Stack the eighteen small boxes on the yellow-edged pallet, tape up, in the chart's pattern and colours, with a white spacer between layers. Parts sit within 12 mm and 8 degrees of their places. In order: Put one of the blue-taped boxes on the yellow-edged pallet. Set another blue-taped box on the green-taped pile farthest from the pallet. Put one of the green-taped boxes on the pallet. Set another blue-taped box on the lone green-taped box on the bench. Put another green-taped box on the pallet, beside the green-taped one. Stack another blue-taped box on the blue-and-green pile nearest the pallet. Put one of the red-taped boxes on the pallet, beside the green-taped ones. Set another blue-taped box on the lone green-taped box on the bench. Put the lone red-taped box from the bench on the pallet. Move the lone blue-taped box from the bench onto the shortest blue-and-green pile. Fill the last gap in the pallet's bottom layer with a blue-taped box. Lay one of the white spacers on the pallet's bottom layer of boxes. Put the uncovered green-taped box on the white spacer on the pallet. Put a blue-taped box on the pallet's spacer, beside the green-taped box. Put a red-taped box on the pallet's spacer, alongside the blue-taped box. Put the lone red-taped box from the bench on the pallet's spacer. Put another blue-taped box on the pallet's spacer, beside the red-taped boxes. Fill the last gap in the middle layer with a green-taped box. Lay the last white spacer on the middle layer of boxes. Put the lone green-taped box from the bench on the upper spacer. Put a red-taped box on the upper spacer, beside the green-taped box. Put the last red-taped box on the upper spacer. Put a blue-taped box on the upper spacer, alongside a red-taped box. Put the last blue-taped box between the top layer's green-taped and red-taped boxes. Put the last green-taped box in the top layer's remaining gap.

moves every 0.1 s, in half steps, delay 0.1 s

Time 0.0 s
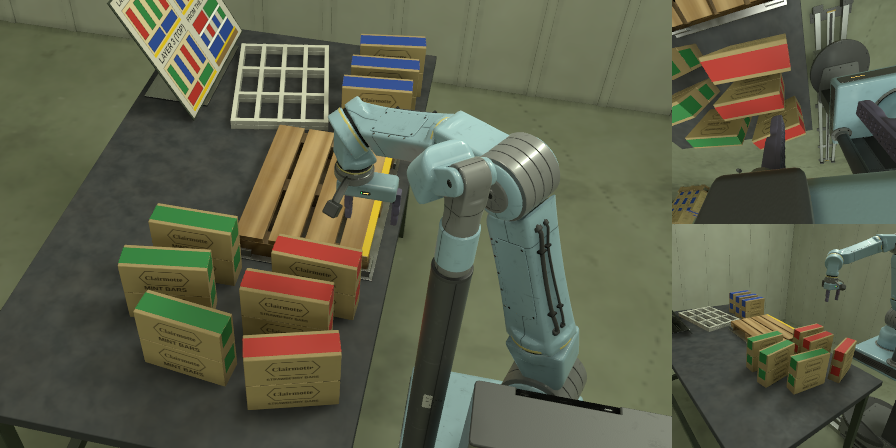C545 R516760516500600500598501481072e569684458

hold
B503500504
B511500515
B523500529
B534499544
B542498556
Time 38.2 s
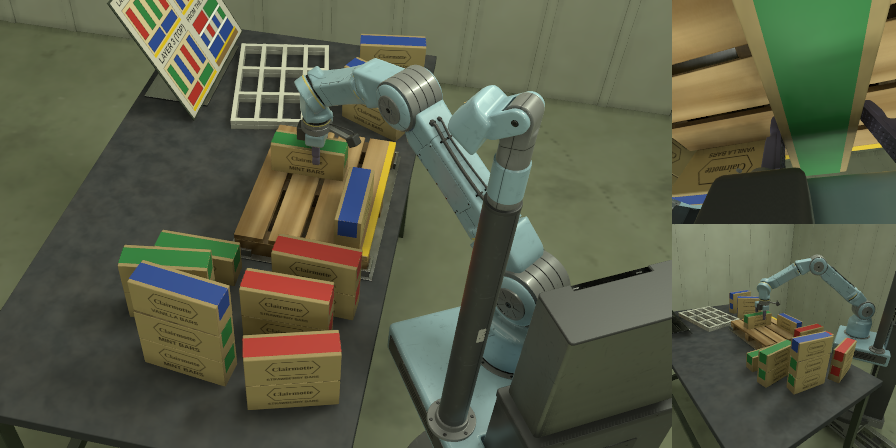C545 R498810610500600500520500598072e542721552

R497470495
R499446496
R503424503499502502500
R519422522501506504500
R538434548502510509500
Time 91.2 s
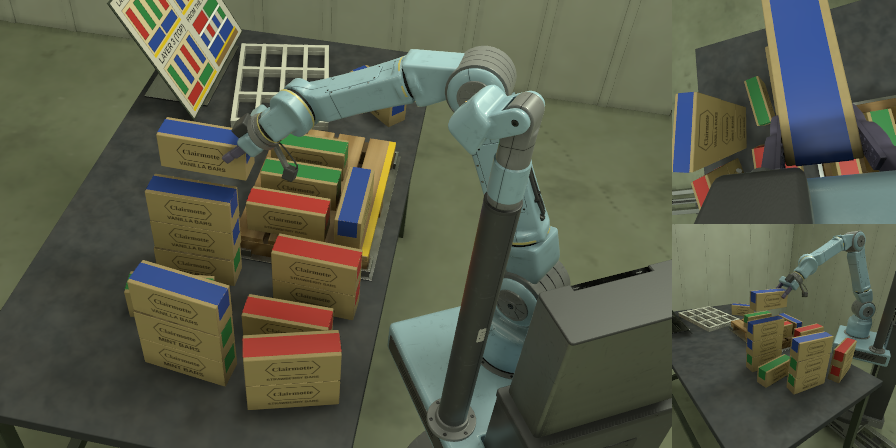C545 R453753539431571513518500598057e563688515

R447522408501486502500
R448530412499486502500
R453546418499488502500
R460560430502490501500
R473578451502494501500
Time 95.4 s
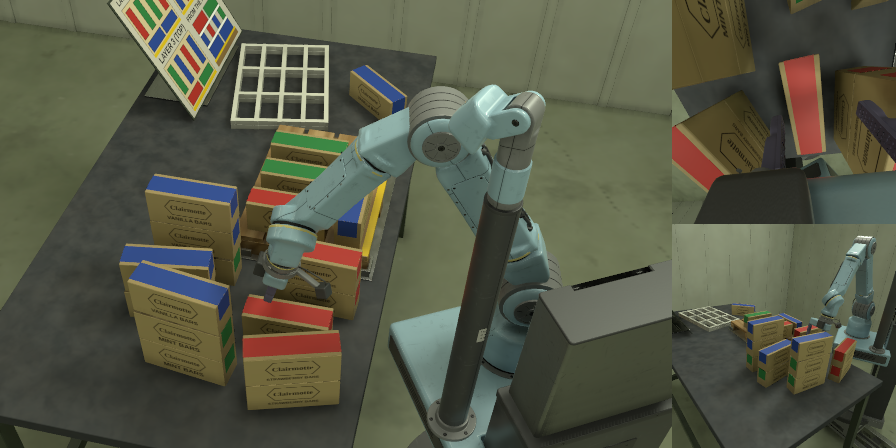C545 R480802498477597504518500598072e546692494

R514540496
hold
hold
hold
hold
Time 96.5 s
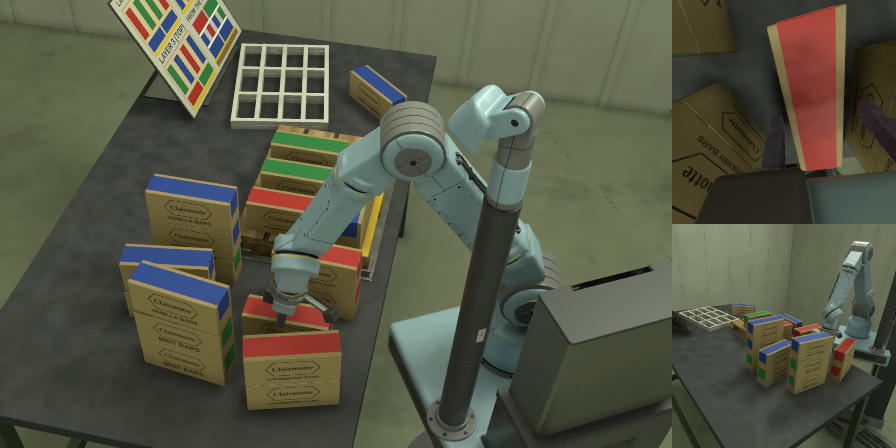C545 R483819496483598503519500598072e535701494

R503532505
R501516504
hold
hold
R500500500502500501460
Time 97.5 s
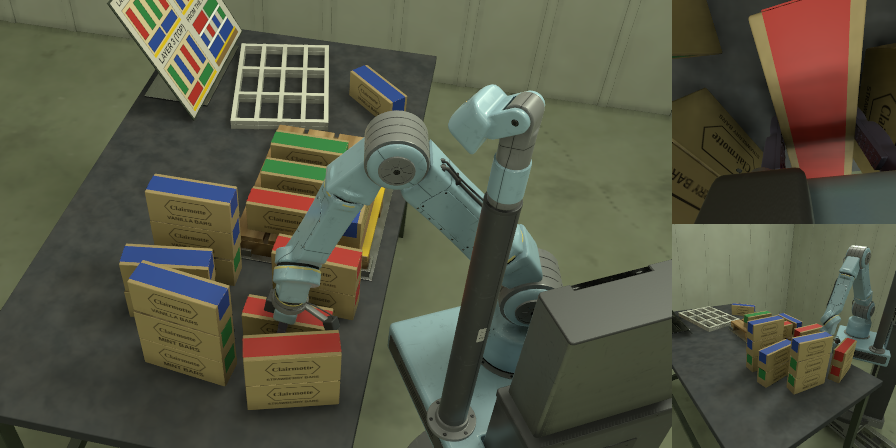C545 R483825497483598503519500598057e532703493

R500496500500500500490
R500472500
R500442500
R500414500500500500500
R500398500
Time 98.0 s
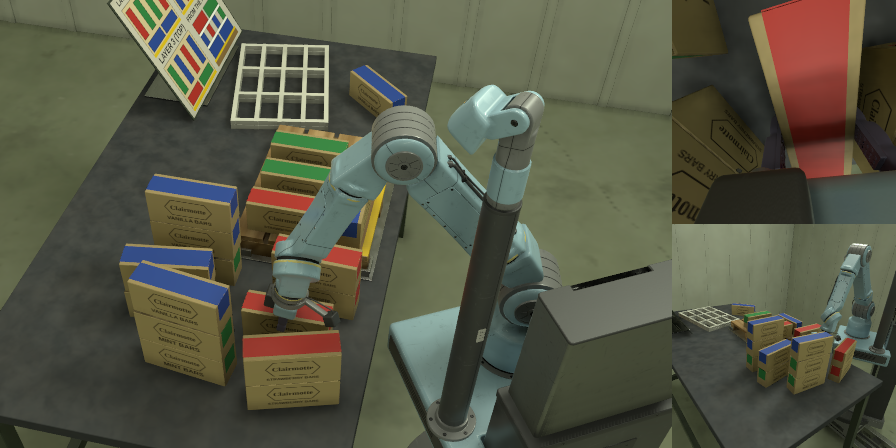C545 R483819497483598503519500598057e536700494

R500392500
R500392500
R498398506
R499398518
R502408542500500500500
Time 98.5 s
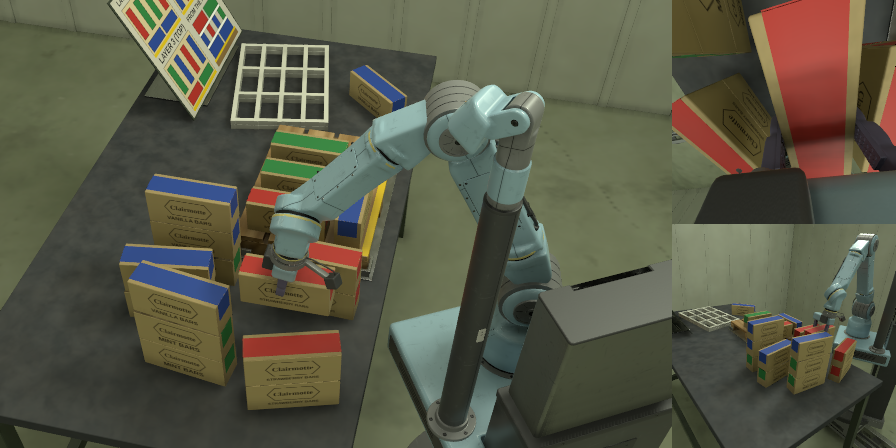C545 R484788498483598503519500598057e558686495

R505426568
R506442587
R508456594
R509466600
R510472603
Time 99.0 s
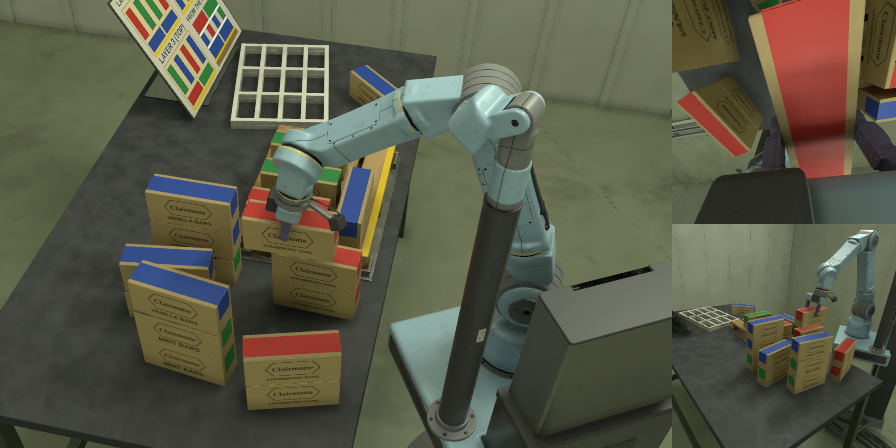C545 R485772516483598503519500598057e565684500

R510480605
R508486602
R510490605500502500500
R510494605e482514534
R510496605
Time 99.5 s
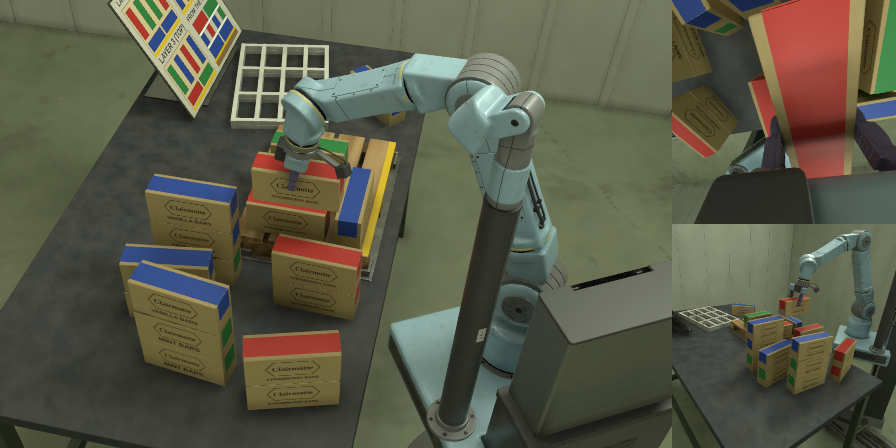C545 R488767545483598503519500598057e564686509

R510500603
R511504605
R510506605
R508510602
R510514605
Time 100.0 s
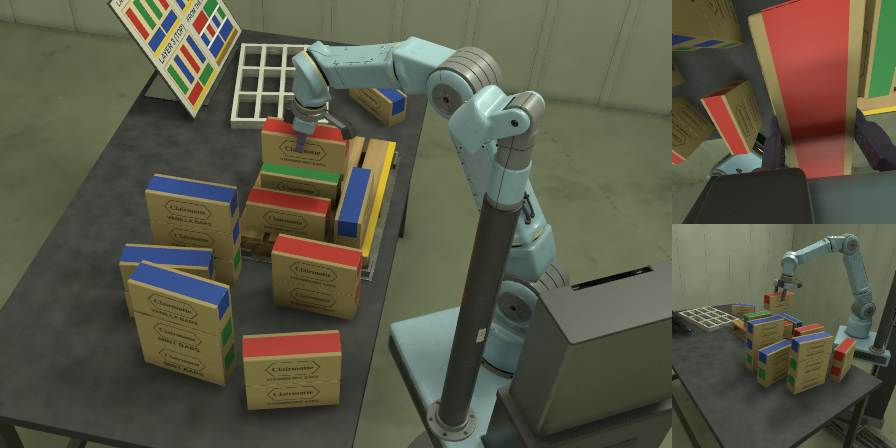C545 R490768573483599503519501598057e559692522

R510518603
R511520601
R509524600
R509530600
R508536596
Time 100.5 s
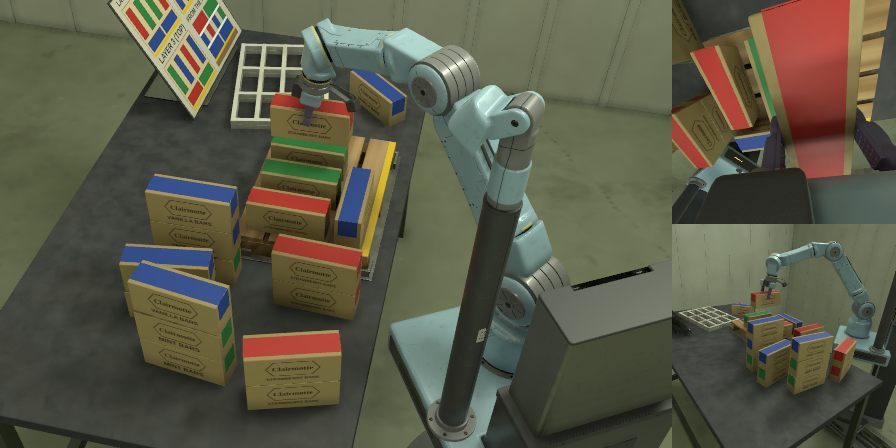C545 R493775604483598503520501598057e553706544

R510542596
R508550590
R507558583
R506572574
R504576559
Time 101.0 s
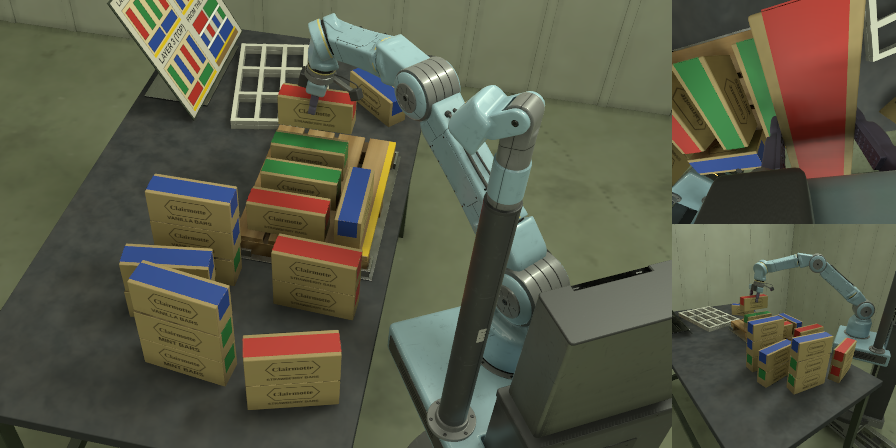C545 R496787627483598503520501598057e550722560

R502574538
R499560516
R499532504
R500508500
hold
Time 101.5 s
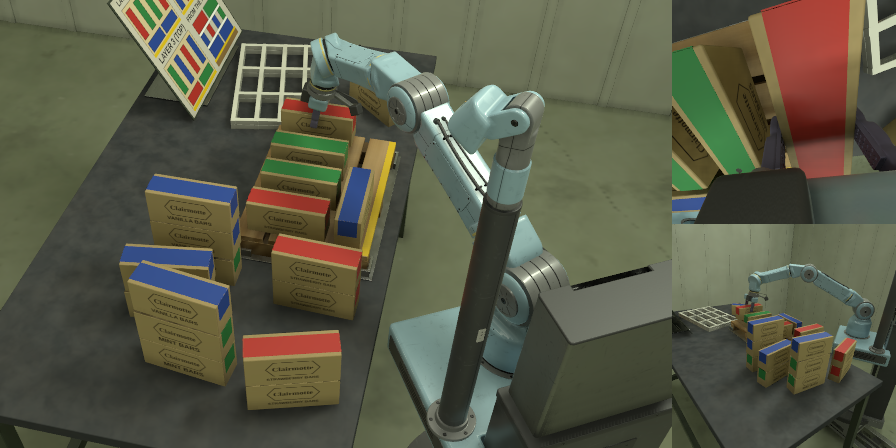C545 R496804637483598503520501598057e548735568

hold
hold
R500508500
R500520500
R500526500
R502522501
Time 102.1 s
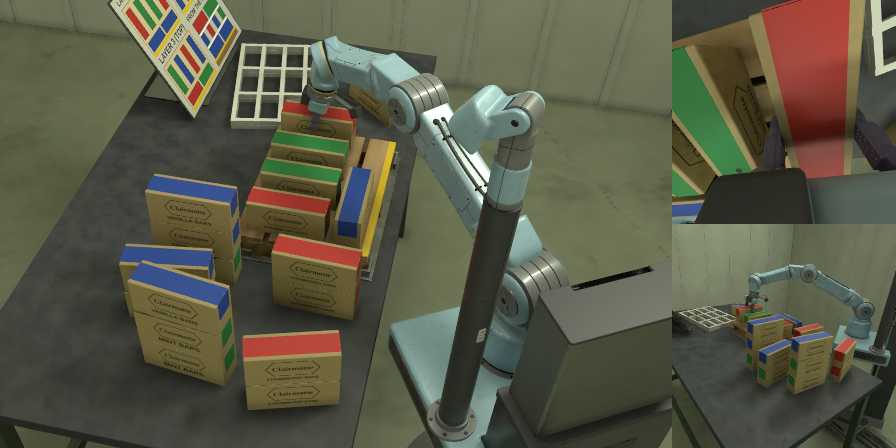C545 R496807637482598503520500598057e548736568

R502512501502500499500
hold
hold
R500504500498500499515
hold
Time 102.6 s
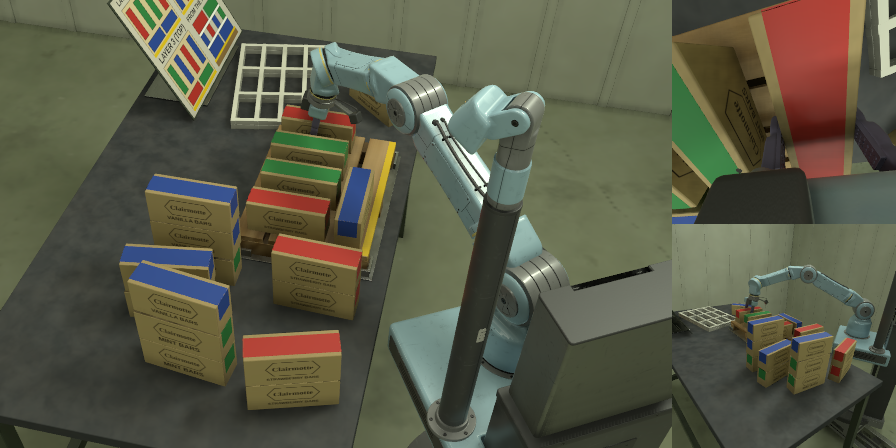C545 R496810637483598504520500598057e548737569

R500502500
hold
R501496498
R499480496
R499458496
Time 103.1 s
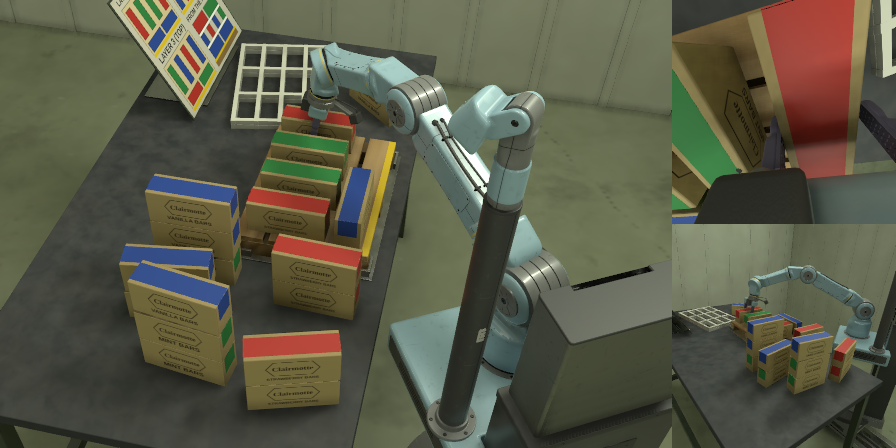C545 R496810637483598503520500598072e548737569

R504432501501502502500
R513422514501508504500
R531440536504516509500
R548470557504524516500
R558490567505530518500
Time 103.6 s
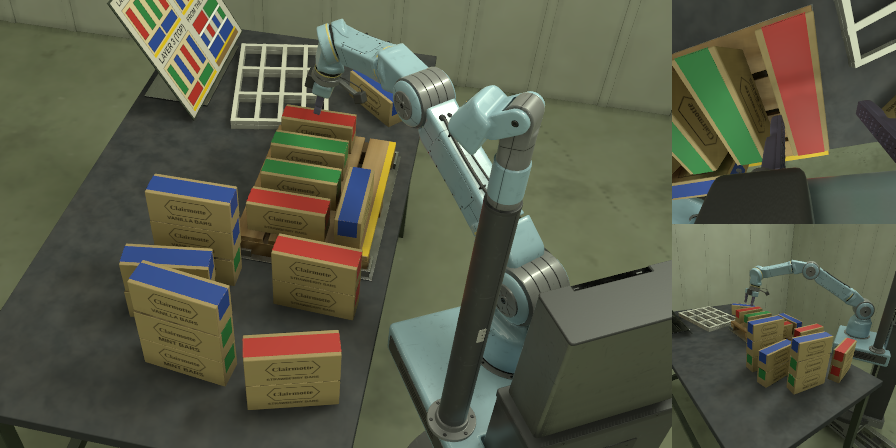C545 R501794641478597507529499596072e554731569

R561498570507532519500e540498520
R561504570509530519500
R559508569512530518500
R561512570512530518500
R559516569512530518500
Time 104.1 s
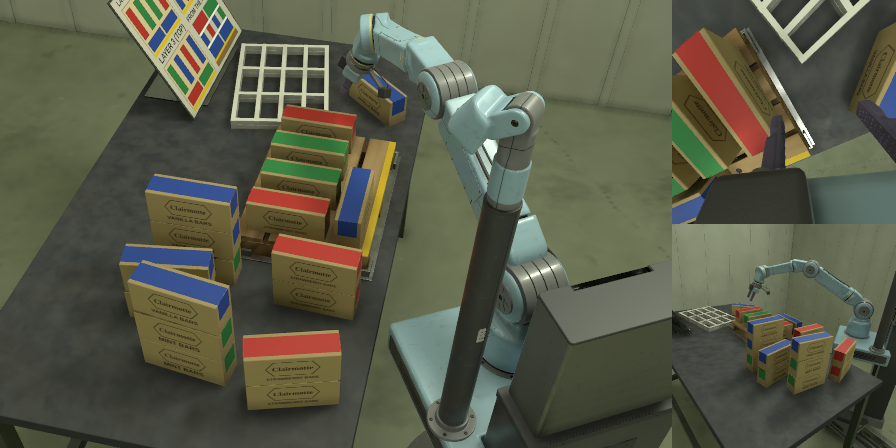C545 R516794658467592521552500585072e563731574

R559524569512530516500
R560530567515530515500
R562540568515530513500
R557550562513528512500
R541558547510520509500
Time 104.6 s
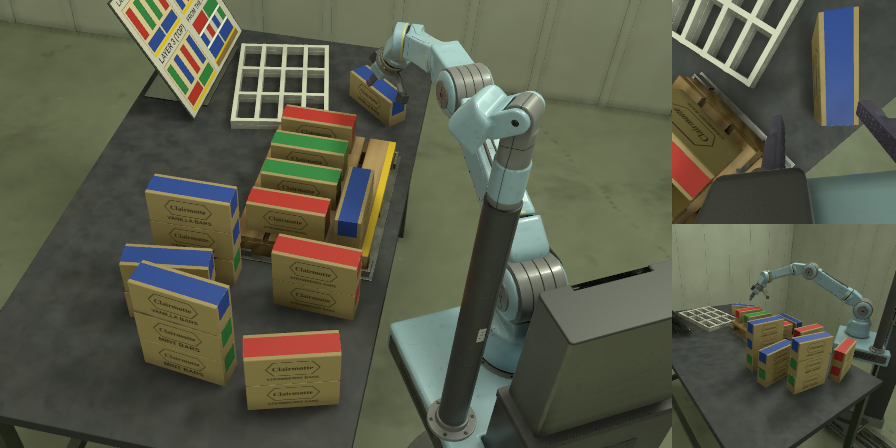C545 R534802679463582544576500565072e574739582

R522552525507510504500
R507532510504506501500
hold
hold
hold
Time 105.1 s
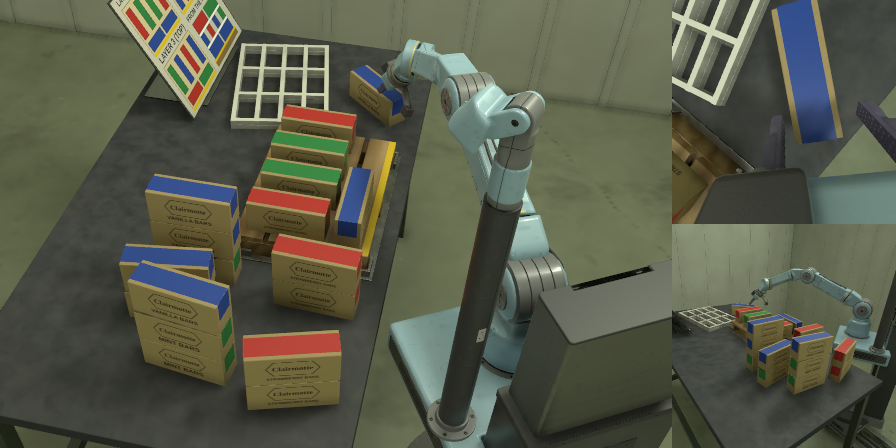C545 R539811684464579550581500559072e576744584

hold
R501520502
R501538504
R501550504
R501546502
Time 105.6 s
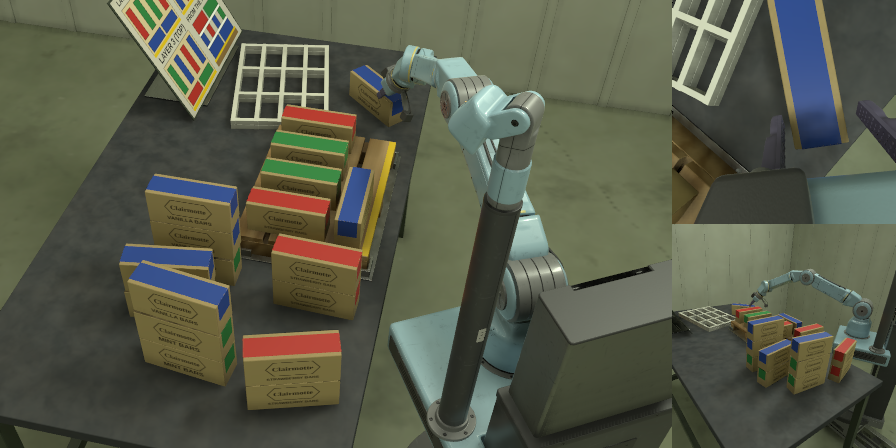C545 R539816685464579550581500559072e576746585

R506542502
R505530504
R503516503
hold
hold
